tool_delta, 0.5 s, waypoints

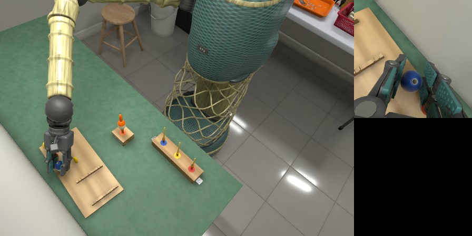R -321 875 341, -9 84 -53, -99 0 17, 34. Base. Camera 1735, 11 82 56, 99 -13 0

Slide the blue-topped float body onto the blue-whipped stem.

R513494473500500500495 B500500500
